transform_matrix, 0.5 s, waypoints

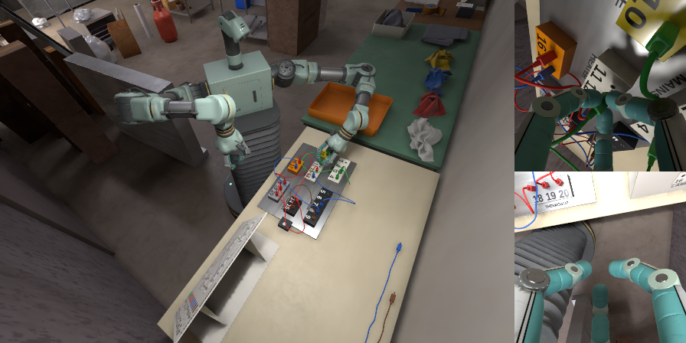R 437 -119 299, 0 0 -100, 0 -100 0, 23, tips 0 -19 146, 17 9 147, -17 10 147. L 398 272 78, 8 -59 -80, -16 79 -59, 9, tips 0 15 146, 12 0 144, -11 -1 142. Base. Camera 990 -121 947, -59 8 -80, 27 96 -10
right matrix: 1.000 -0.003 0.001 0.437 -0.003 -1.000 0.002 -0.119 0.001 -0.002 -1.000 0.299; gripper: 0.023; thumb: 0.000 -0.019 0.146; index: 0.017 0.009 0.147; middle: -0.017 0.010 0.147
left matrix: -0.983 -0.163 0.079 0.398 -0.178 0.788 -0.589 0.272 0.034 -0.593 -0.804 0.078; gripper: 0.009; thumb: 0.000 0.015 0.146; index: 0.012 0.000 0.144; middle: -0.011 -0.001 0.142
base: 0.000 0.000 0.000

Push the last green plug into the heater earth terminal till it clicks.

right matrix: 1.000 -0.003 0.000 0.437 -0.003 -1.000 0.001 -0.119 0.000 -0.001 -1.000 0.299
left matrix: -0.982 -0.175 0.075 0.399 -0.181 0.741 -0.647 0.271 0.057 -0.649 -0.759 0.068; gripper: 0.000; thumb: 0.000 0.014 0.145; index: -0.005 0.003 0.134; middle: 0.005 0.002 0.133
